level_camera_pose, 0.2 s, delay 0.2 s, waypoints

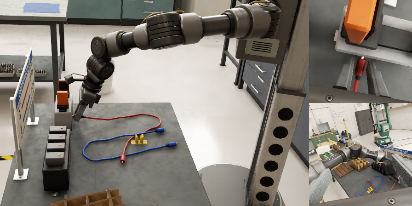R 174 236 1497, -43 7 -90, -90 -3 43, 110. L -223 724 1192, -38 92 -6, -15 0 99, 24. Camera 766, 4 48 88, 100 -8 0
R543559624457507410410497543110 L444681548462592494485500599024

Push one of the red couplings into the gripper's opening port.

L445682548460591494485500599024
